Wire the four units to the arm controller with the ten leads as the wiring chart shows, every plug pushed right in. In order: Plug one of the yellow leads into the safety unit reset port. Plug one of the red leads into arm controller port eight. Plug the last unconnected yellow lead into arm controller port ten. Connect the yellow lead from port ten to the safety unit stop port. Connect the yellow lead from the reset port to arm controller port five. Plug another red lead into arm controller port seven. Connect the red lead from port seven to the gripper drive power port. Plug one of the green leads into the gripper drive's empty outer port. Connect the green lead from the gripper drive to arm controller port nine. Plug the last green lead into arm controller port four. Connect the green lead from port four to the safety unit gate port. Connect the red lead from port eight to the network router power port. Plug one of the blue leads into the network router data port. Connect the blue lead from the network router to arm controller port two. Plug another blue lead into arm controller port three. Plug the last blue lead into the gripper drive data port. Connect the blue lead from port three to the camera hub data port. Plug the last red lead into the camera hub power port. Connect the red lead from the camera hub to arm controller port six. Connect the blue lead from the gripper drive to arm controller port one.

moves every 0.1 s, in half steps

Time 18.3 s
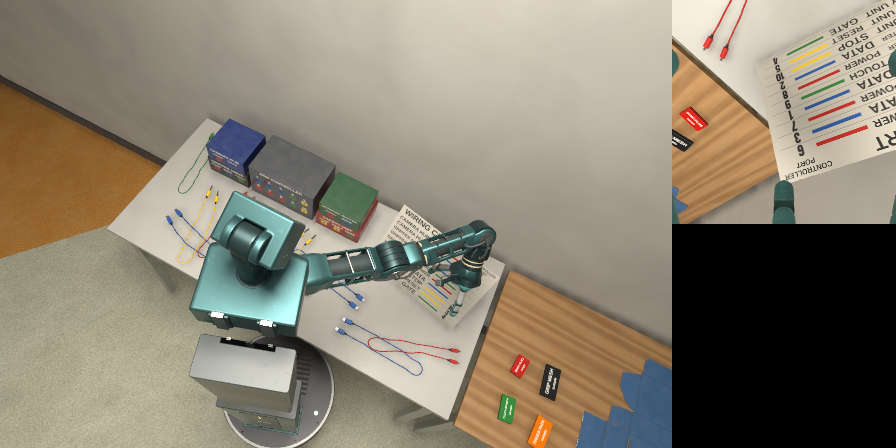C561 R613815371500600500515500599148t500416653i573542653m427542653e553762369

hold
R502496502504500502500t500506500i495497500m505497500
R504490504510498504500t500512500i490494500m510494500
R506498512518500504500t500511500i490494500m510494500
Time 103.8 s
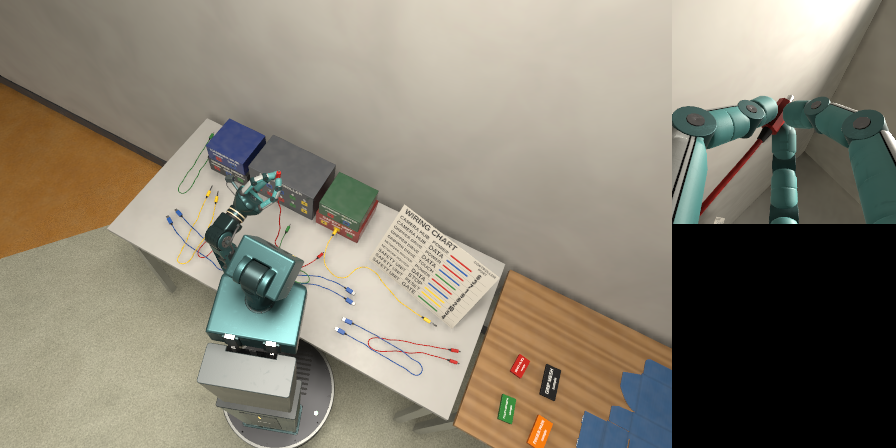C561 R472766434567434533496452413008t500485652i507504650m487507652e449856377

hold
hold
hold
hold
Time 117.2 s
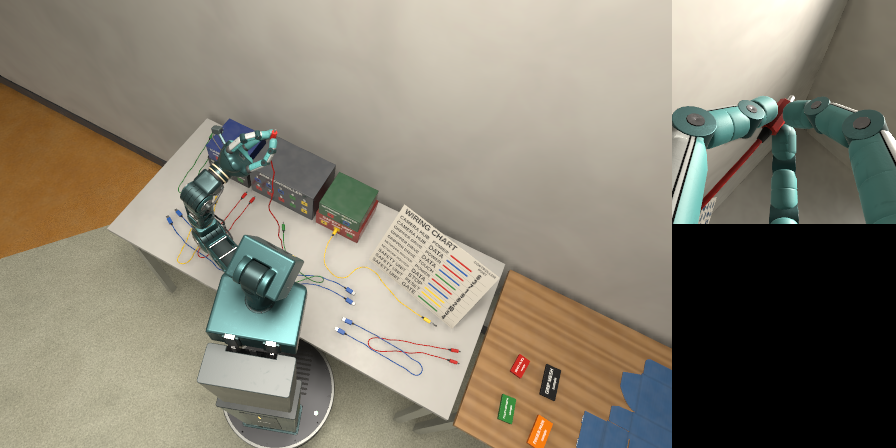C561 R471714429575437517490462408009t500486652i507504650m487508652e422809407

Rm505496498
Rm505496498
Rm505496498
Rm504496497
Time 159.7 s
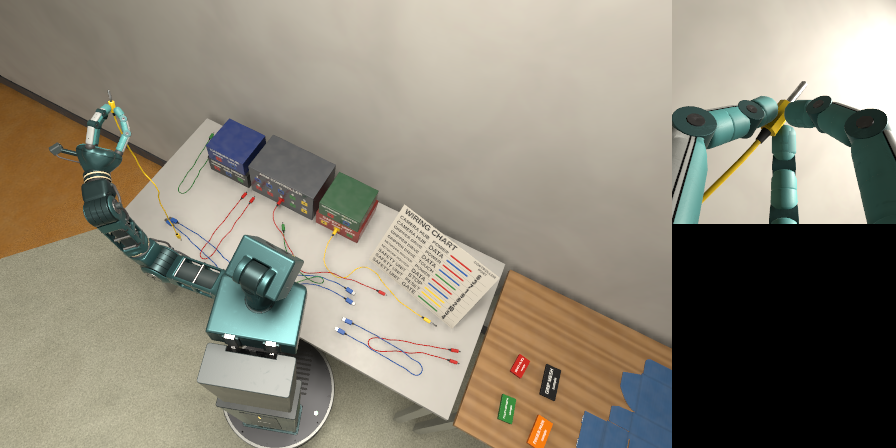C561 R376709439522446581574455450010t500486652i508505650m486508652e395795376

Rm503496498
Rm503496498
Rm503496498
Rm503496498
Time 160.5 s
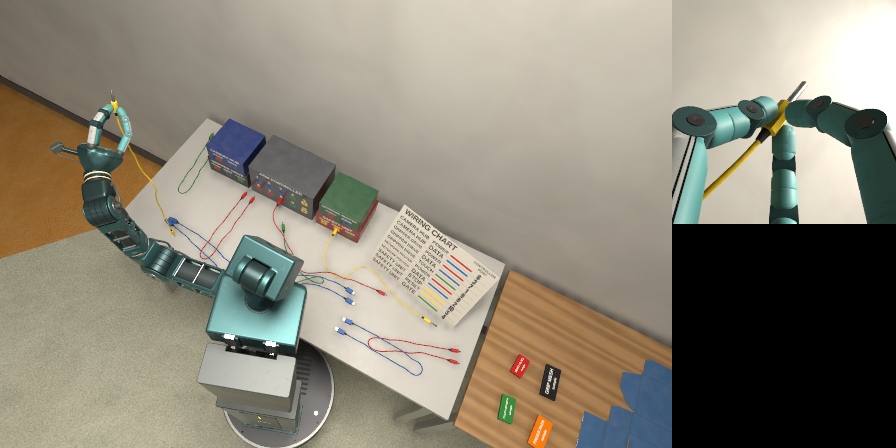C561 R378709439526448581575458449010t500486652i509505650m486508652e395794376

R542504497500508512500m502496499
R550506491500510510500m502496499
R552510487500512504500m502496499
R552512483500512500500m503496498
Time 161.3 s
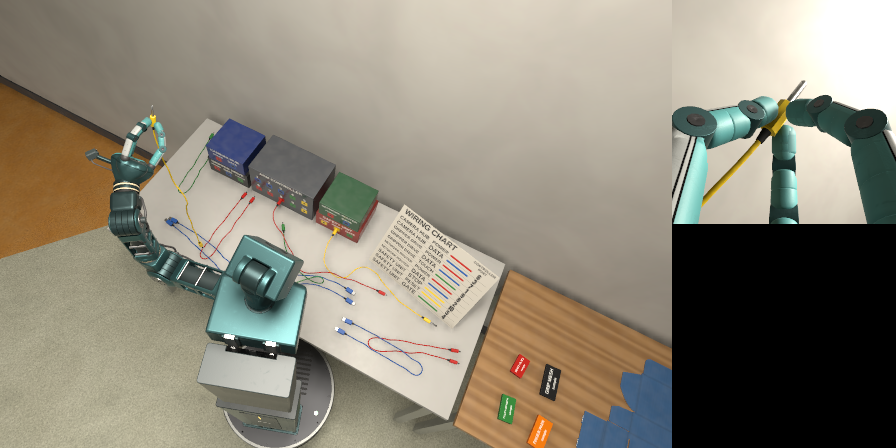C561 R401714434538448576567460438010t500486652i509505651m486508653e397802376

R580524486500512492500m503496498
R592526490502514494500m503496498
R602526496502514498500m503496498
R606520504502514502500m503496498
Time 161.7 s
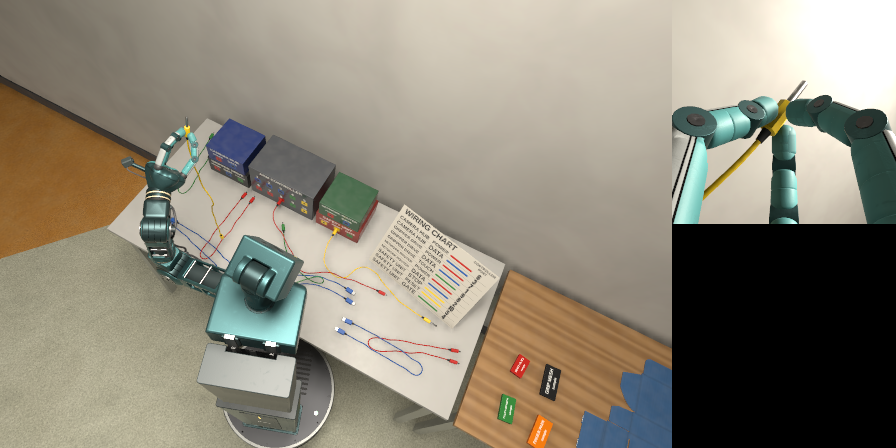C561 R421720432543445572560458432010t500486652i509505651m486508652e401809380

R606514510506516506500i499499499m504496498
R606506516508518510500m503496498
R604500520510520512500t500502499i500500499m503496498
R605496524512520516500m503496498
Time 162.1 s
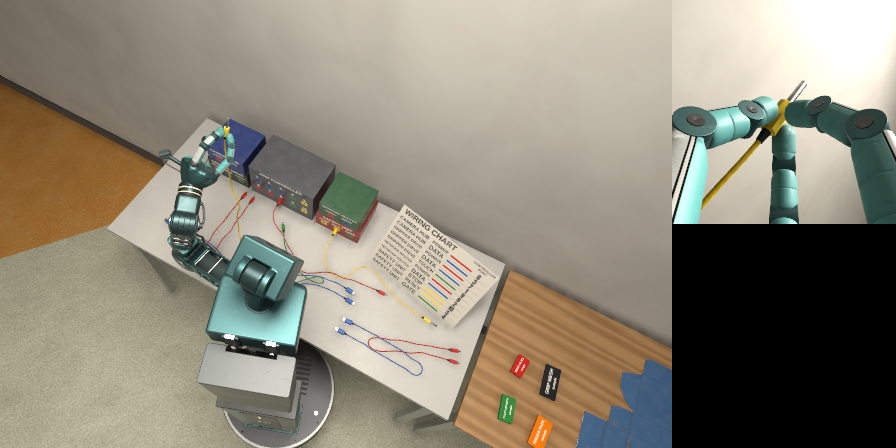C561 R445721435556444561553467422010t500486652i509505650m486508652e410812392

R605494526514520518500i501500500m503496498
R605492524514522518500m503497498
R605494524516524518500m503497498
R603500524516526516500m502497499
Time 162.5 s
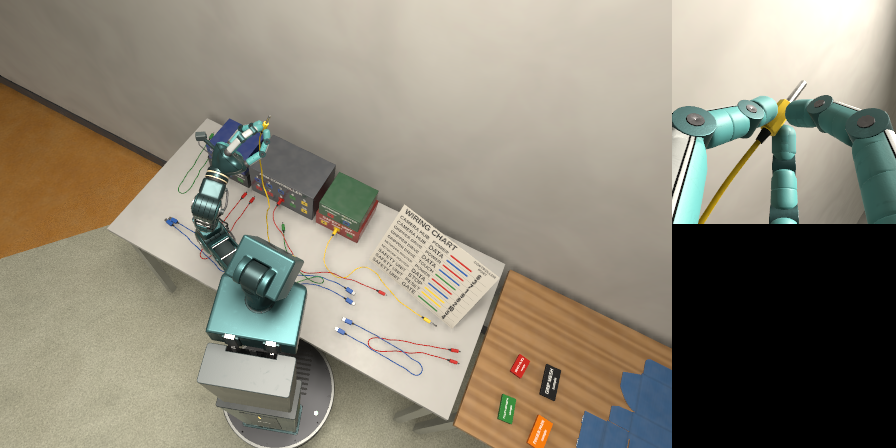C561 R465720439570446546543481412010t500485652i509505650m487508652e424812407

R599508522514526514500m502497499
R588512518512524510500m502497499
R570514512508520508500m503496498
R558516507506518506500m503496498
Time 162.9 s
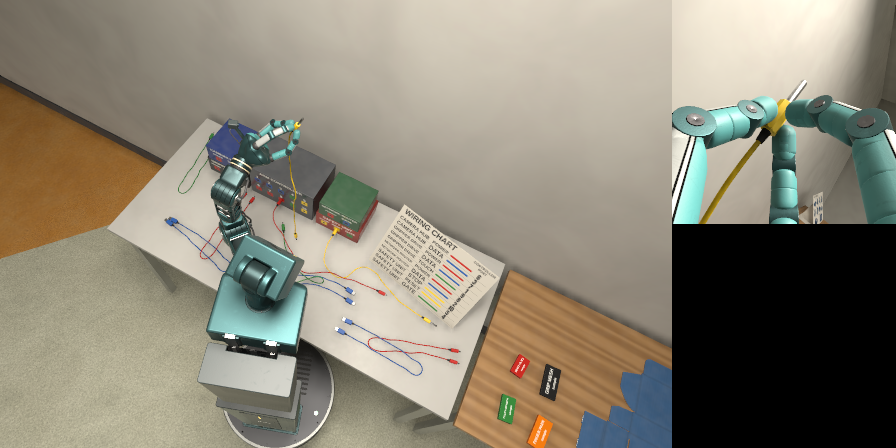C561 R486722443582449526526493404010t500486652i509505650m486508652e440816415

R552520505504518504500m503496498
R548524503502518504500m503496498
R546528501502518502500m503496498
R544532499500518502500m503496498
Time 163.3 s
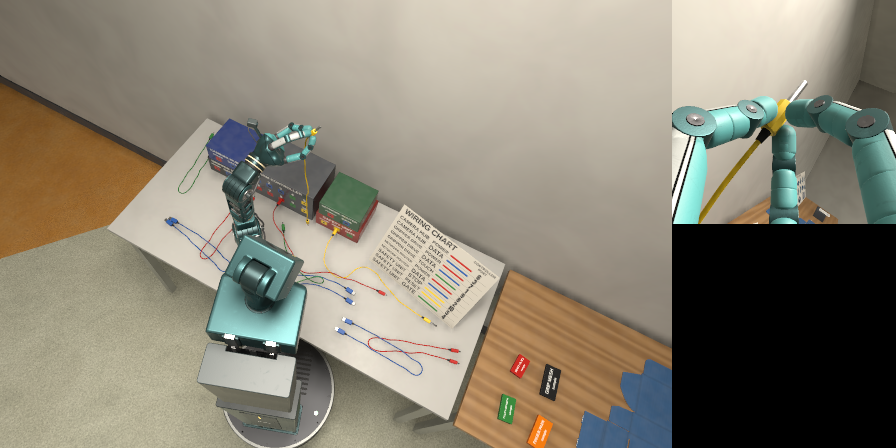C561 R497728443586451513513496401010t500485652i509505650m487508652e449821416

R540536497498518500500m503497498
R530530495498516500500m503497498
R518522498498512500500m503497499
R510516498498508500500m503497499
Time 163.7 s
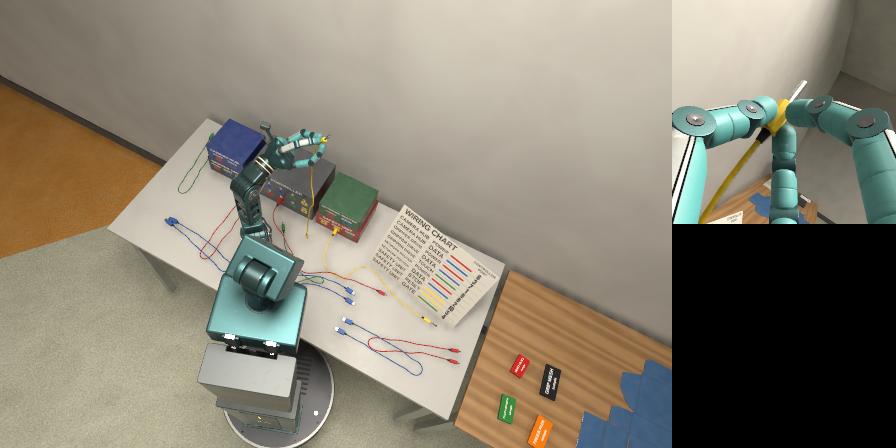C561 R503734442587451505502494400010t500485652i509505650m486508652e455827415

R508514496500506500500m503497499
R508512496500506500500m503496498
R508514496498506500500m503496498
R508514496498506500500m503496498
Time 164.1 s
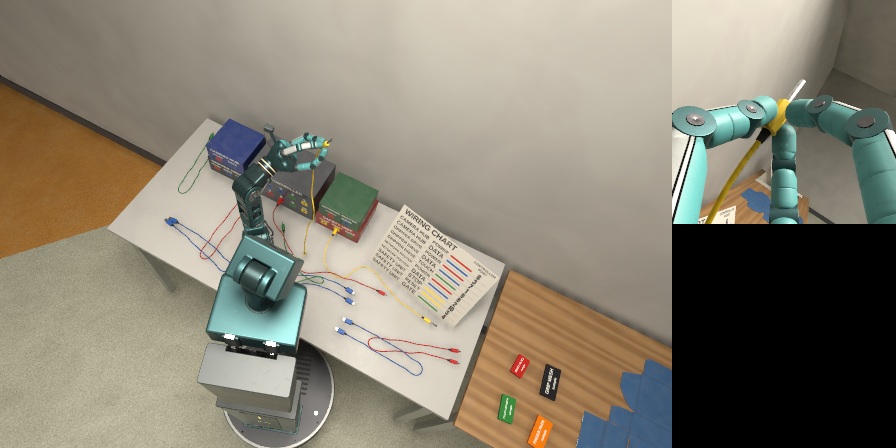C561 R504737441587451502498493400010t500485652i509505650m487508652e456829413

R506514496498506500500m503496498
R506524492496510498500m503496498
R510540486492516496500m503496498
R505560476488520496500m503496498
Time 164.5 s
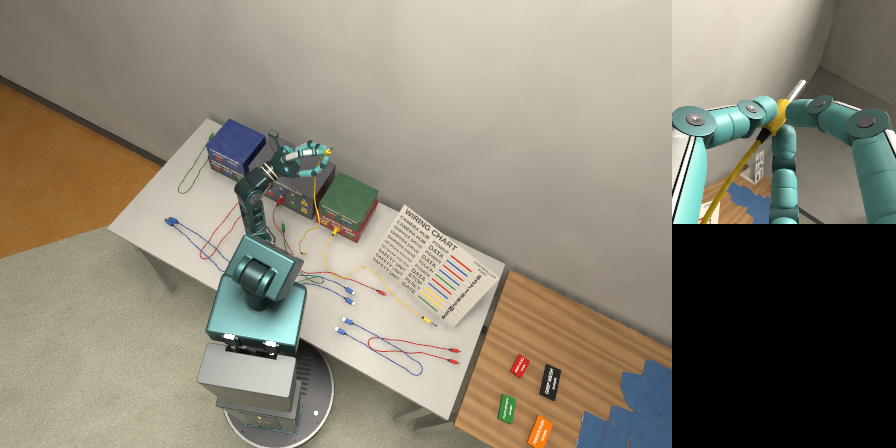C561 R506744439586449496488489401010t500485652i509505650m487508652e458834410

R497576464484526496500m503496498
R483582454482528494500m503496498
R471584445480526494500m502496498
R461580437482522498500i499500500m503496498
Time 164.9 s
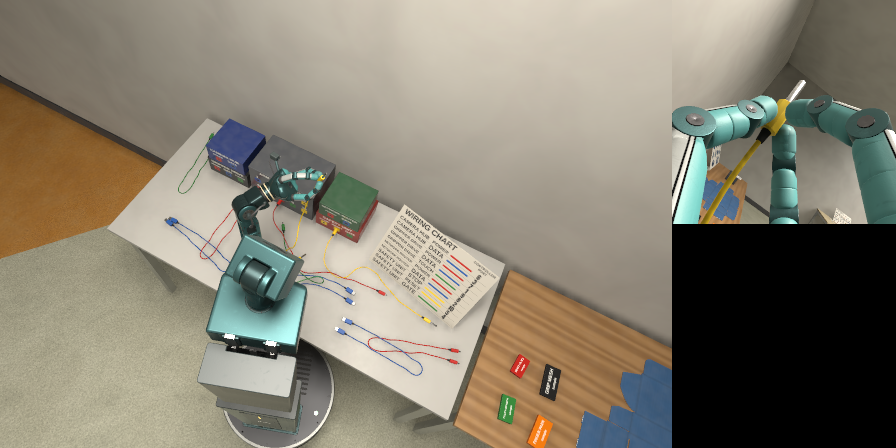C561 R503760430582445488472477407010t500485652i509505650m487508652e458848395

R457574433486520500500t500504499i499499500m504495498
R454568429488516502500t500504498i498499499m505495497
R454564427492512504500t500505498i497499499m506494497
R458564425496508508500m506494497
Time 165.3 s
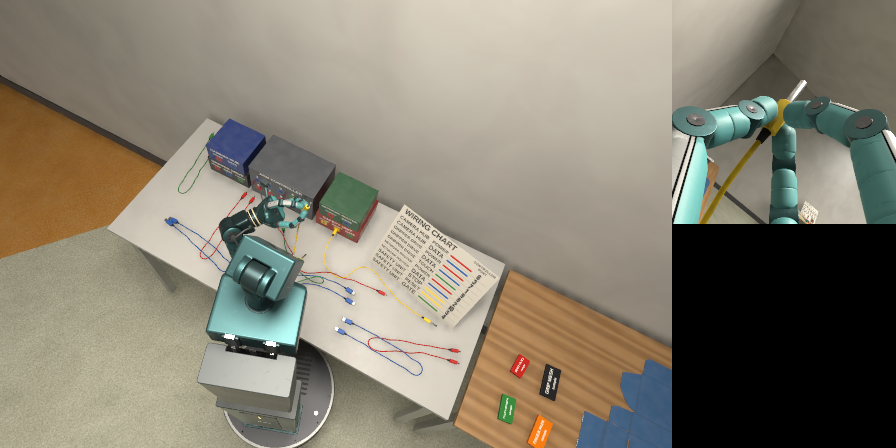C561 R492776413582444485461468414008t500486652i507504649m487507652e456857377

R462564423500504512500m506494497
R464568423504500516500m505494497
R470572427508496522500m505494497
R477576441511492528500m505494496
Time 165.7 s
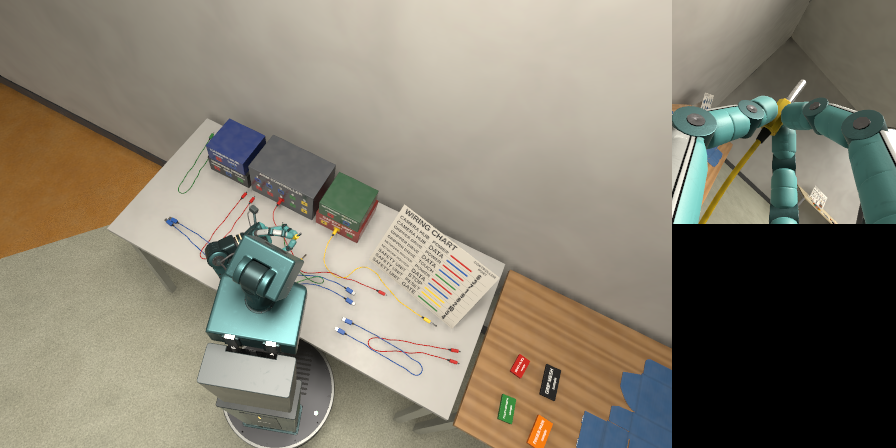C561 R485792396588456485468465412007t500486652i506504649m487507652e458862362

R481578456511488532500m505494496
R483578476509486534500m505494497
R486574496507484534500m505495497
R486570514503482534500m505495497
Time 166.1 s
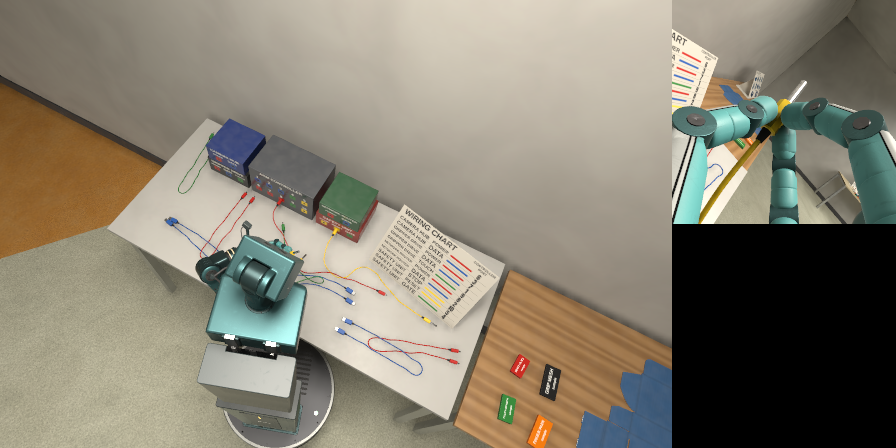C561 R482809393598479495487465407007t500486652i506504649m487507652e460864355

R487570528499480534500m505494497
R487568542495478530500m505494497
R489564554491476526500m505494497
R493562564487474524500m505494497
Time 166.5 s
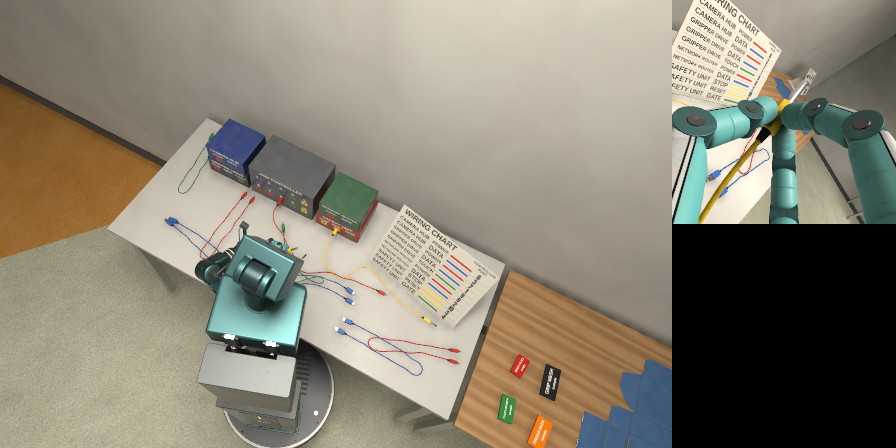C561 R479822401600497509507460408007t500486652i506504649m487507652e461864354

R496560570482472522500m505494497
R500558572482470520500m505494497
R502558572480470518500m505494497
R506556570480470516500m505494497
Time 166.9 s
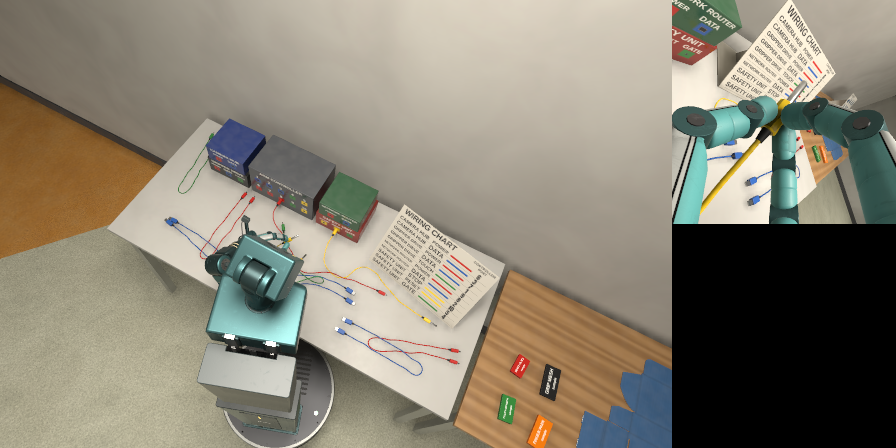C561 R479838419594517530534450420007t500485652i506504649m487507652e465865354

R508556570482468516500m505494497
R509556566482468516500m505494497
R511556562484468514500m505494497
R513554558486466514500m504494497
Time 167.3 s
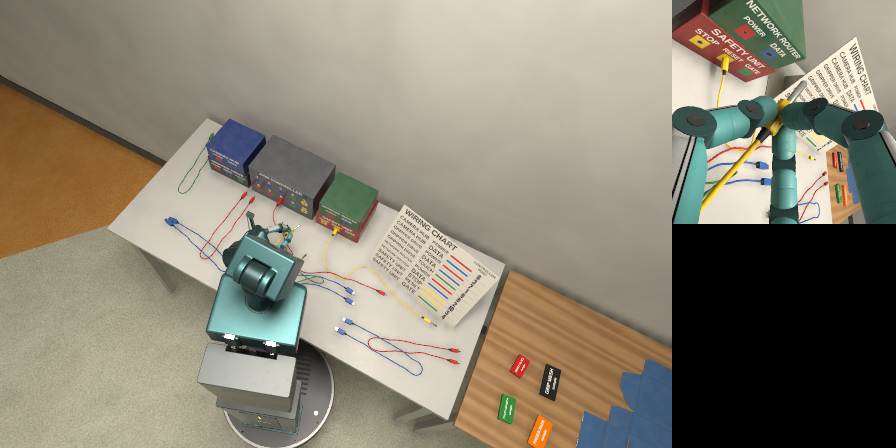C561 R481851434582531547556446437007t500485652i506504649m487507652e469865353

R513554554486466516500m504494497
R513554552488466516500m504494497
R513556548492464518500m504494497
R511558544492464518500m504494497
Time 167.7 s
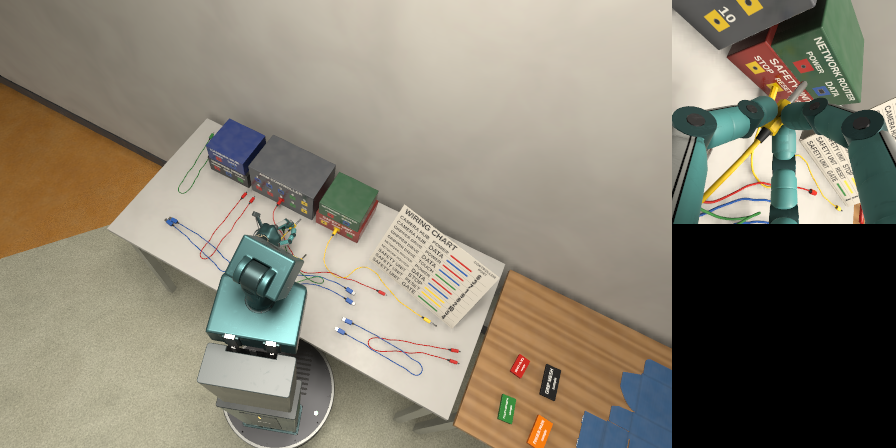C561 R483864445564546562576451458007t500485652i506504649m487507652e473866349

R509562544494466518500m504494497
R503568542492468518500m504494497
R495574542488470518500m504494497
R493570540488476514500t501506497m504494497
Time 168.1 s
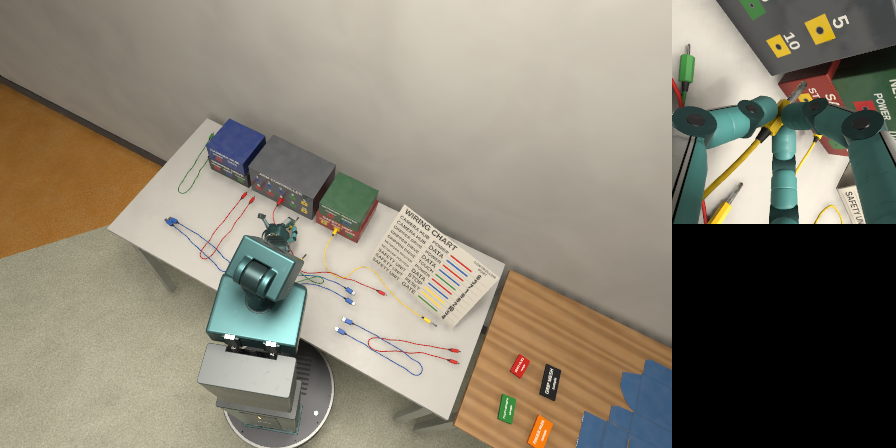C561 R482879454542558570589459480007t500485652i506504649m487507652e474866349

R497560536490484508500m504494497
R501540526494490504500m504494497
Rt501505498m504494497
R500502500t501503499i502501501m502496499
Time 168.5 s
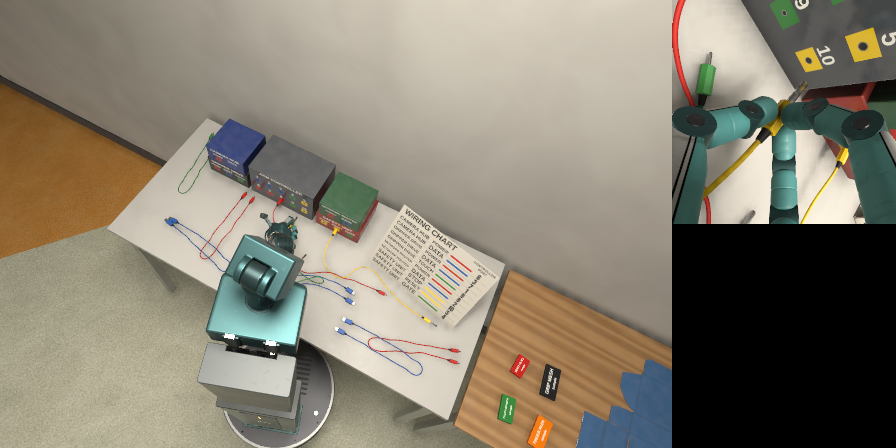C561 R482886458536561570591461487007t500486652i506504649m487507652e474865353

Ri503502502m502496499
Rm502496499
Rm502496499
Rm502496498
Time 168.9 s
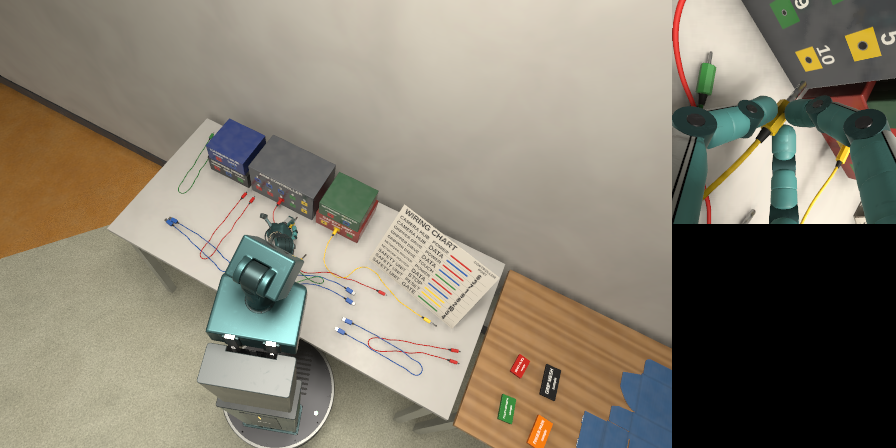C561 R482887458536561570591461487010t500485652i509505651m487508653e474865353

R504512510m502496498
R513528524m502496498
R517534532m502496499
R517530532m502496499
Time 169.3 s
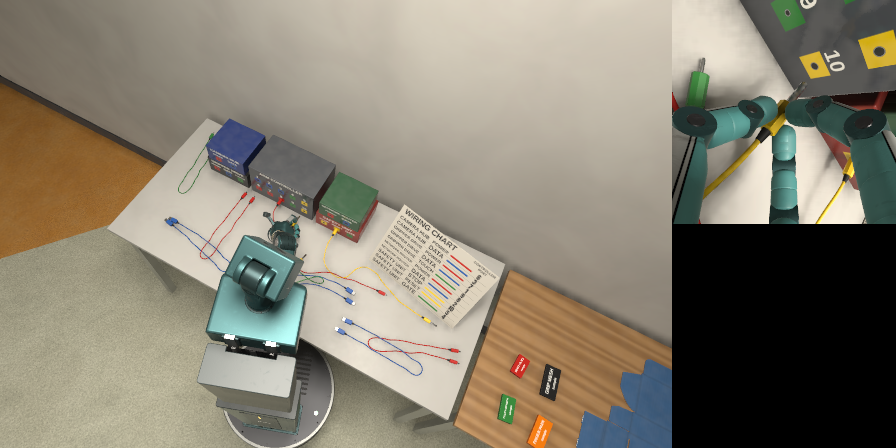C561 R484892463536561570591461487010t500486652i509505651m486508652e475865356

R512518522m502496499
R506508508m503496498
Rm503496498
Rm503496498
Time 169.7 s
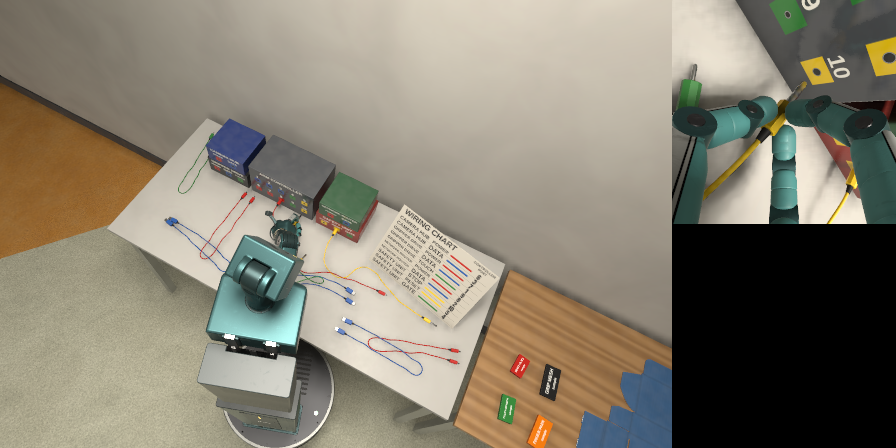C561 R486894465536561570591461487010t500486652i509505651m487508652e475865358

Rm502496499
Rm502496499
R504498508498500500500t500504498i499499499m503495498
R512496518498498498500m504495497
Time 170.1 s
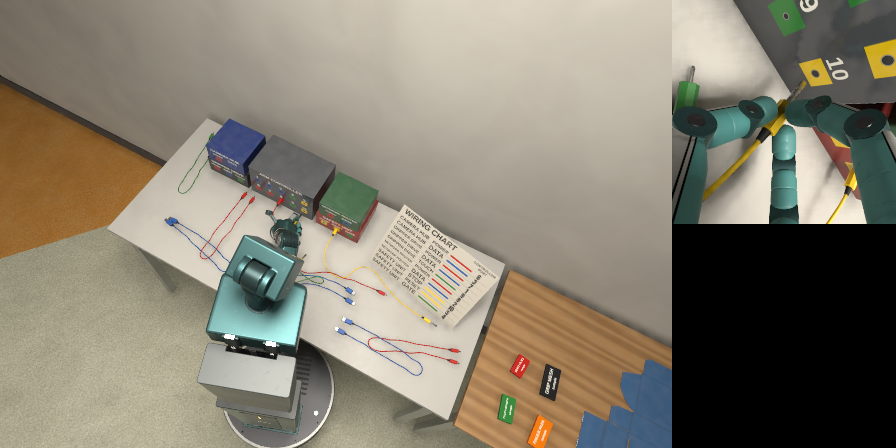C561 R486893467536562570591461487010t500486652i509505650m487508653e475865359

R514498522t500505498i498499499m505494497
R510500518m504495497
R506498514m504495498
R506500508m504495498
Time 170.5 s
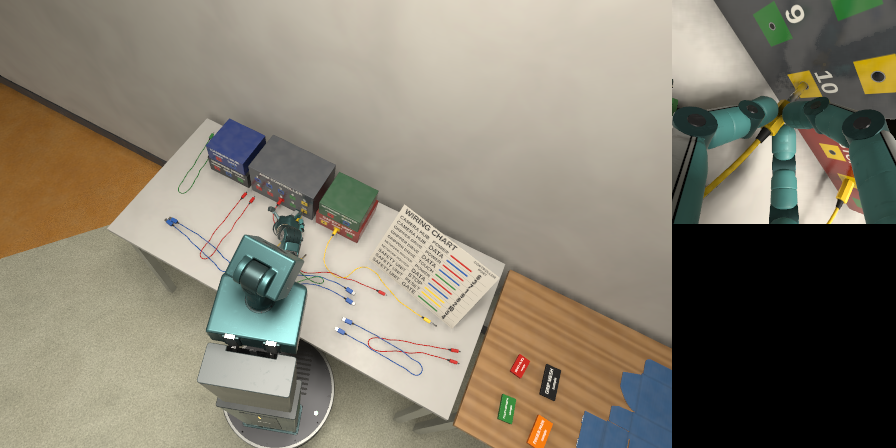C561 R488893470536562570591460488008t500486652i507504650m487508652e476864363

R504500508m504495498
R504500508m504495497
R504500508m504495497
R504500508m504495497
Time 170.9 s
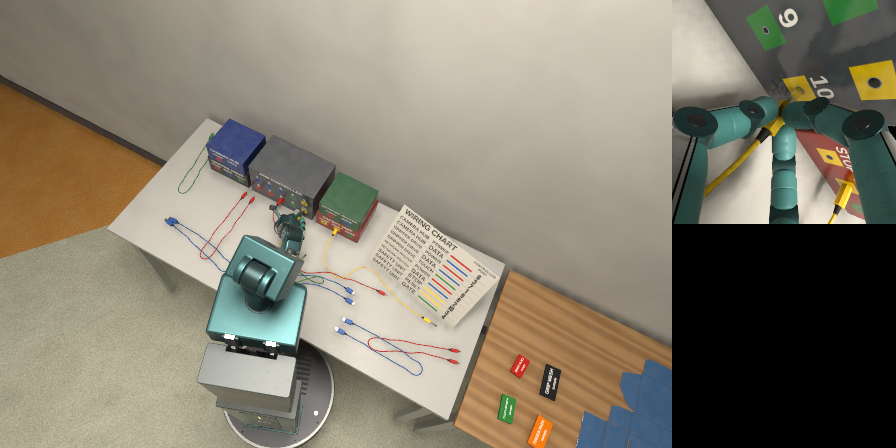C561 R489893472536562570591460488008t500486652i507504650m487508652e476863365

R504500508m504495498
R504500510m505494498
Rt501506498i498499499m506493497
R504500506t501507497i497498498m508493495
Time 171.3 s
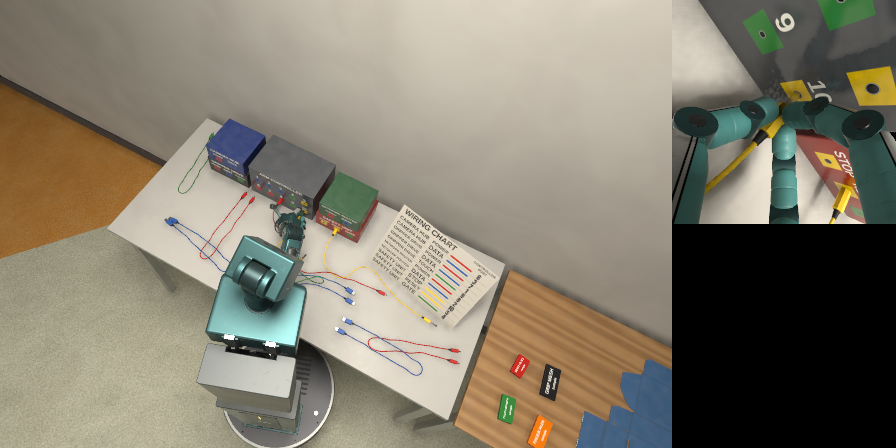C561 R490893473536562570591460488007t500487652i506504649m487508652e477863366

Ri496498498m509492495
Rm509492494
Rt501507496i498499499m509492495
Rm508492496
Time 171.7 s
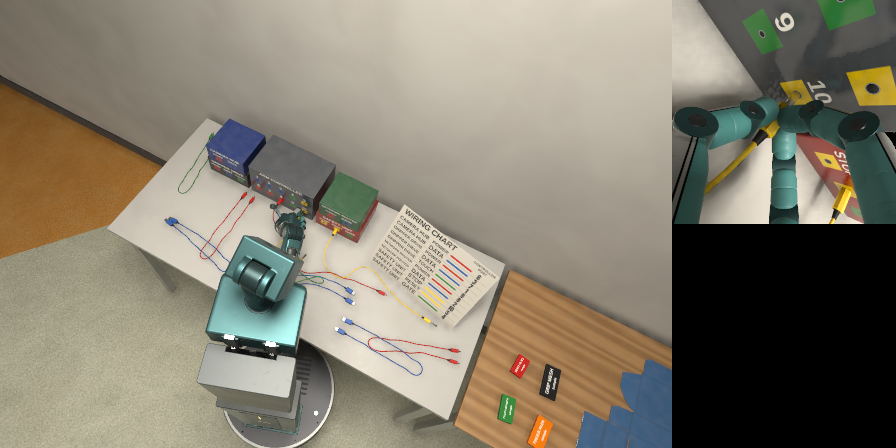C561 R490893473536562570591460488004t500487652i503502648m488507652e477863366

R500500502t500506497m507493496
Rt500503499m503497498
Rt500499501i501500500m499500500
Rt500498500
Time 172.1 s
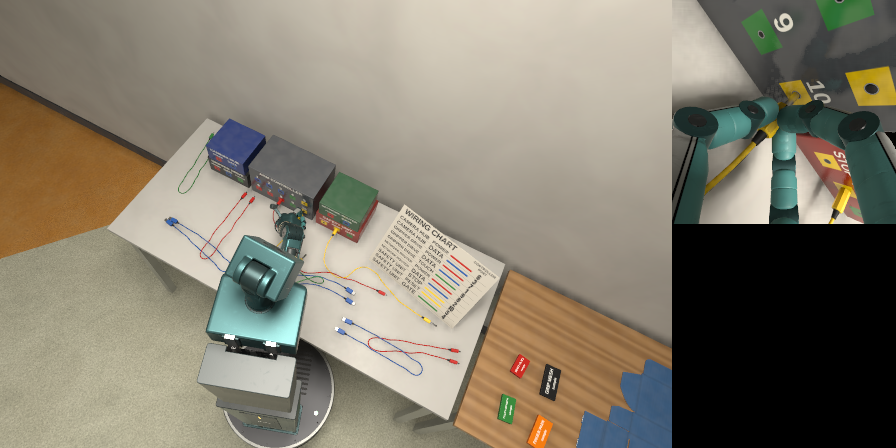C561 R490893473536561570591460488005t500486652i503502647m487508652e477863366

Rt500498500i502501500m499501500
Rt500497500i503502501m498501500
Rt500497500
Rm498501499
Ri501501500m499501500
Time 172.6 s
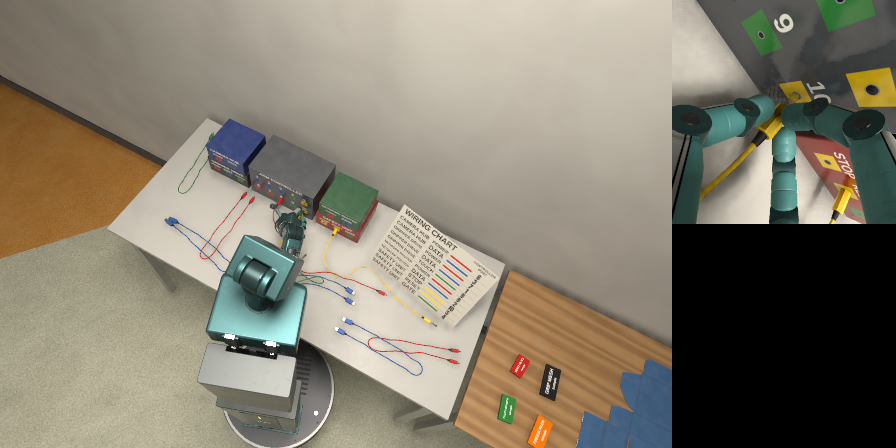C561 R490894473536561570591460488011t500483652i506504648m485509652e477863366

R496502494506502498500
R494504488516502492500i504502501
R492504482524502487500i506503502m501500500
R490502480526502485500i507504504m500500501
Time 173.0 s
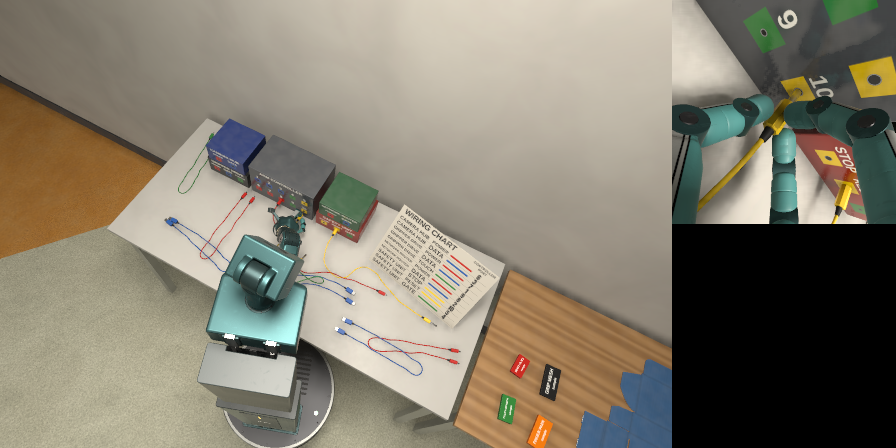C561 R489894471540552575589457483014t500482652i509505649m484509652e475864359

R490506480526500485500m499500500
R492512482524500487500t500503499i499499500m504498498
R496512488516500492500t500502500i500500501m502499500
R498506496508500496500i498499499m503498499
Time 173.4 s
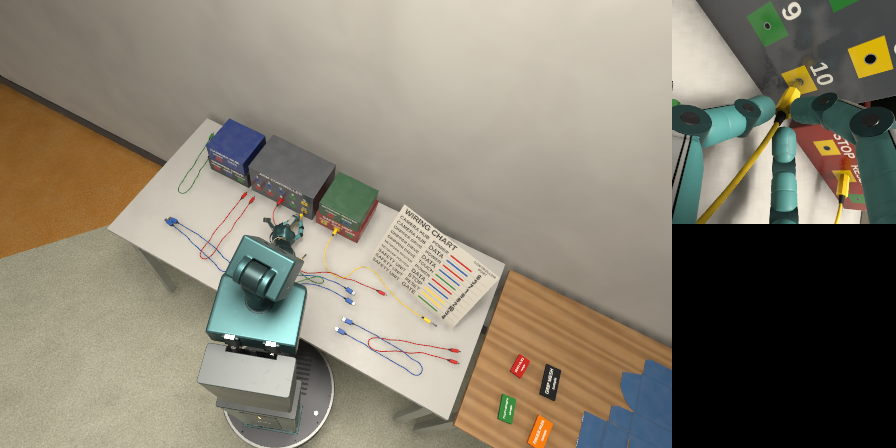C561 R487895468544536582585453475014t500484651i512507651m486508651e474866350

Rt500503499i495497498m506497498
R500500500t500499500i500500501m500500501
Rt500502499i497498499m503498499
Rt500500501i502501502m499501502
Rt500503501i499499501m502499501
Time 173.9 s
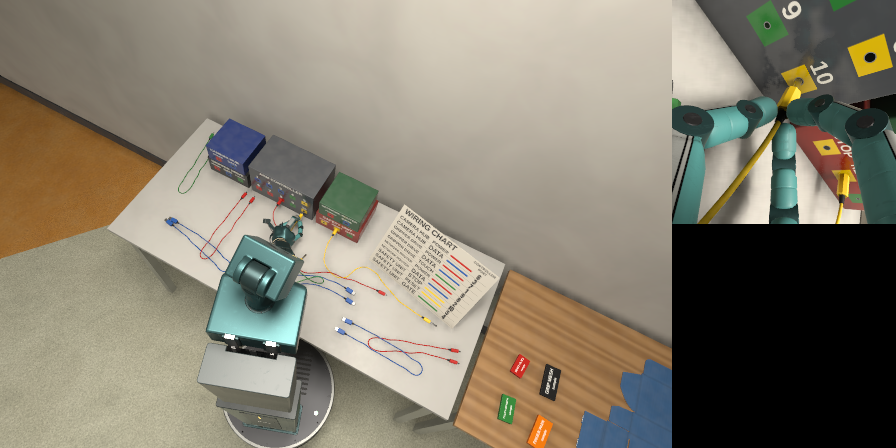C561 R487895468544535583584453475009t500486651i510506651m489506651e474866349

Rm502499501
Rt500499500i499500500m501500500
Rt500504498i494497497m506497497
Rt500507497i490495495m510495495
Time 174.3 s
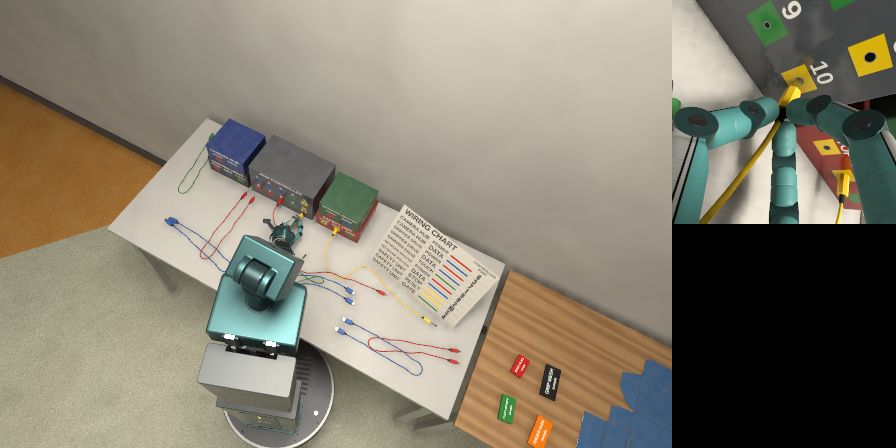C561 R487895468544535583584453475008t500487652i510506652m490506652e474866349

R500498500i492495496m508495496
R500496500t500504499i495497498m506496497
R500496500t500505498i495497497m507496496
R500496500i494497497
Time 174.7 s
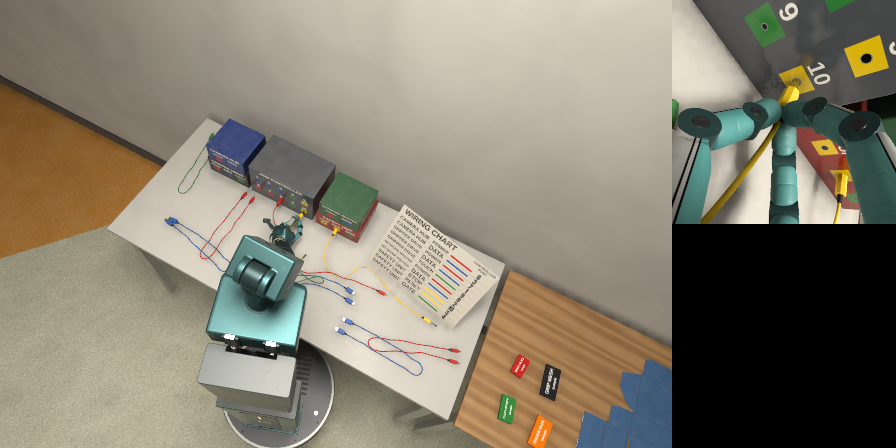C561 R487895468544535583584453475003t500489652i507504651m491505652e474866349

R500498502
R502498506
R504500510i495497498m506496497
R508500514i495497497m507496496
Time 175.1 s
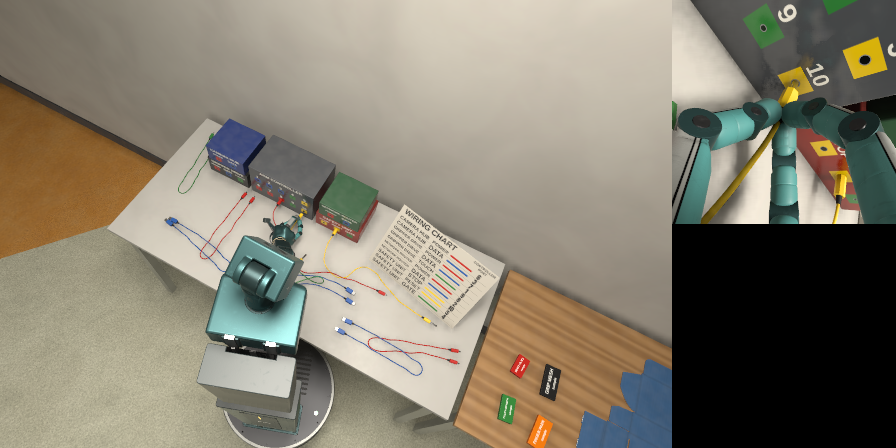C561 R487895468544535583584453475003t500489652i506504651m491505652e474865350

R510500518i494497497m508495496
R510500518t500506497i494496496m509495495
R510498518
R508500516
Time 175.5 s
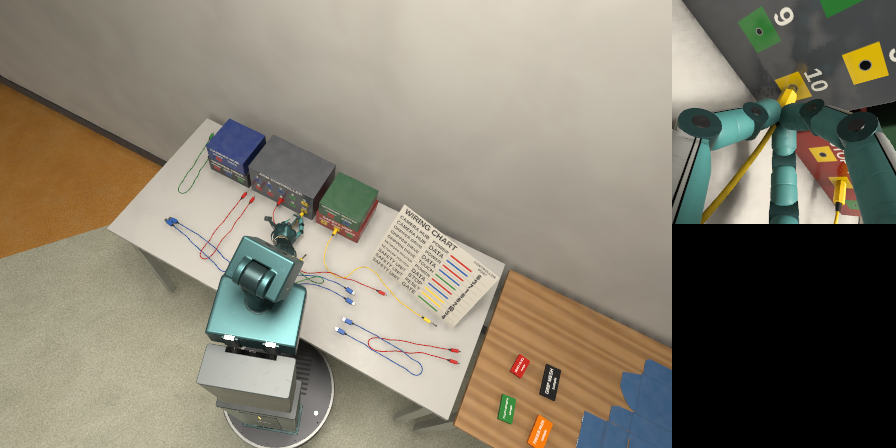C561 R489894470544535583584453475001t500489652i504503649m491505652e474865352

Ri495497498
Rt500507497i494497497m510494494
Rm511494494
hold
R508500516
R508500518
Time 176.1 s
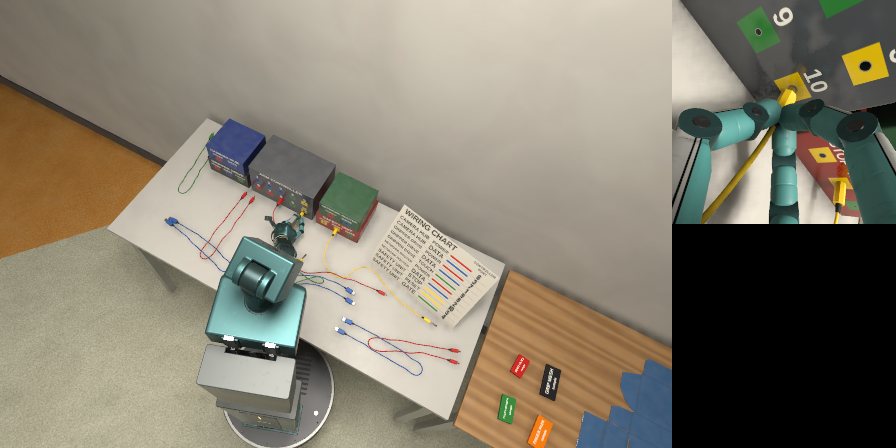C561 R489894470544535583584453475001t500489652i504502649m491505652e474865353

R510500520
R510500522
R510500520
hold
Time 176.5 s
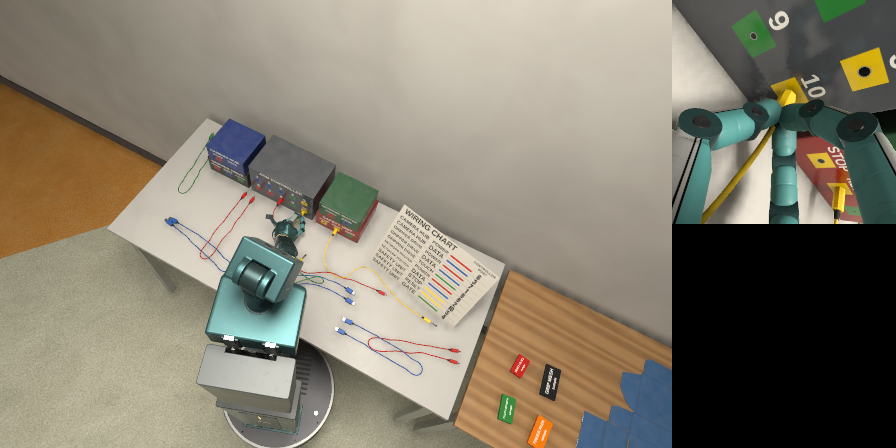C561 R490894472544535583584453475001t500489652i504502649m491505652e475865354

hold
Rm510494495
hold
R504500508
R502500504i495497498
R500500504t500505497i497498498m508495495
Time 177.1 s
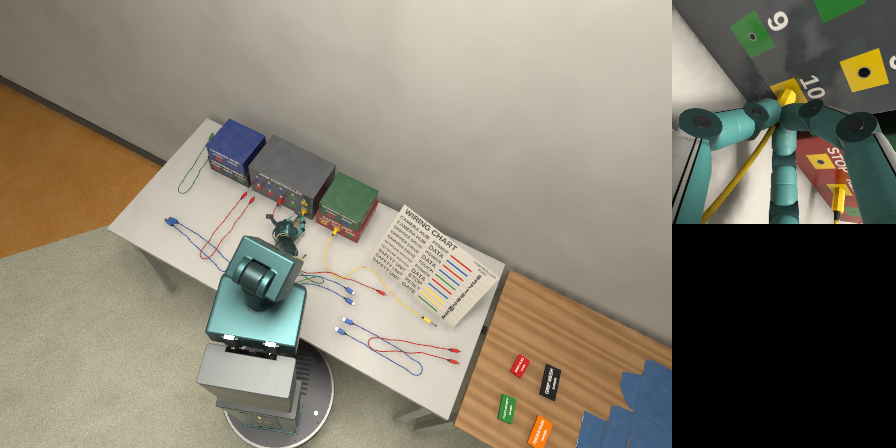C561 R490894472544535583584453475001t500489652i504502650m491505652e475865354

Rt500500499i503502501m502499498
Rt500495500i509505502m496502500
Rt500494501i511506503m494503501
Rt500494501m494503501
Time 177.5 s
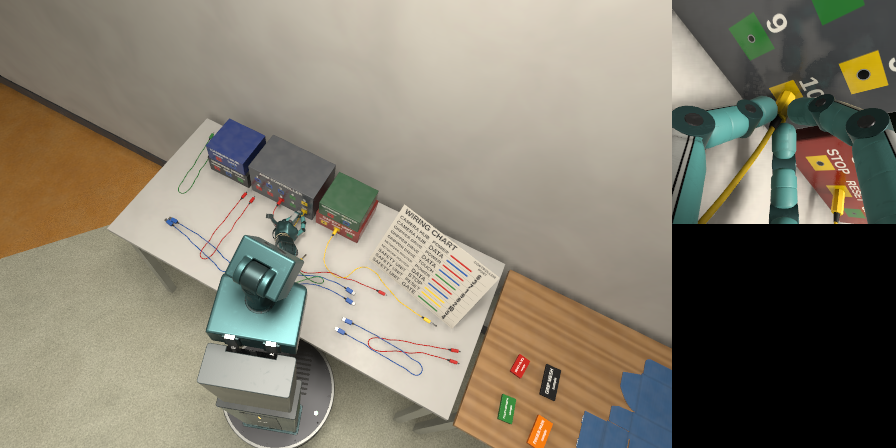C561 R490894473544535583584453475013t500484652i512507652m487507652e475865354

Rt500498501i503502501
R498496496t500496500i505503500m495503500
R496488488i504502500
R490478482494500502500m498501500
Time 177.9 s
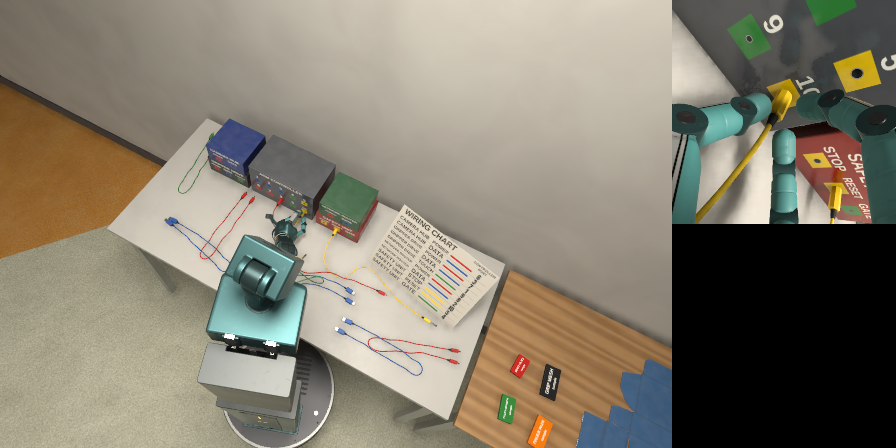C561 R489893471544535582584453475023t500480652i517510652m482510652e474865353

R485470476486500506500
R487468474484500510500
R489472476484502508500
R492478482488502506500
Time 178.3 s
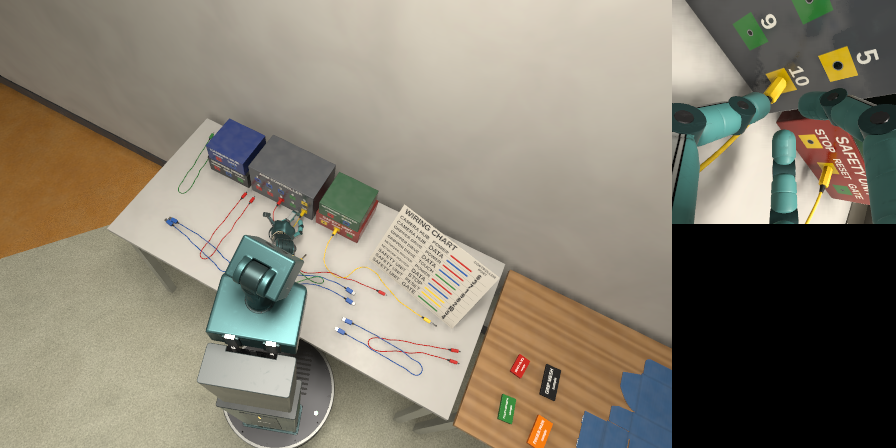C561 R486887466542547578587455480024t500480652i518510652m482510652e474865353

R494484488490500506500
R496490492
hold
hold
R500500498
